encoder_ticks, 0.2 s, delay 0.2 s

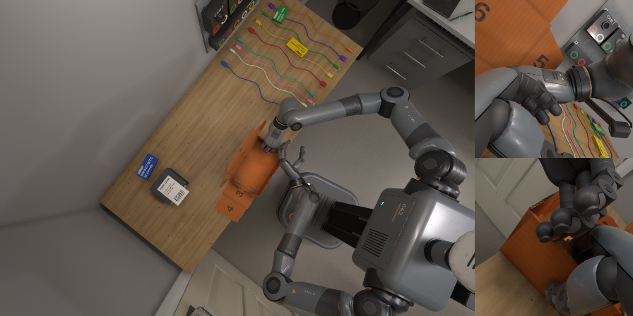R joints 30 51 -46 96 91 -57 -67, 524 -146 852, 11 7 -99, -6 100 6, 5, tips 17 49 120, 26 72 124, 6 70 124, -14 68 121. L joints 46 34 -89 110 128 45 10, 432 -162 943, 10 -99 -12, -99 -10 -2, 46, tips 17 -15 124, 26 -78 125, 6 -78 125, -15 -78 121. Torso joints 739. Base. Camera 583 71 2068, 3 -7 -100, -89 -46 0
2389,2629,1529,3141,3085,1402,1283,5,17,49,120,26,72,124,6,70,124,-14,68,121,2568,2430,1032,3294,3504,2563,2165,46,17,-15,124,26,-78,125,6,-78,125,-15,-78,121,739,0,0,2048

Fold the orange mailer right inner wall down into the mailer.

2391,2622,1523,3128,3082,1400,1275,0,13,48,120,26,68,123,6,68,123,-14,68,121,2565,2459,1022,3289,3440,2507,2225,46,16,-15,124,26,-78,125,6,-79,124,-15,-78,121,739,0,0,2048
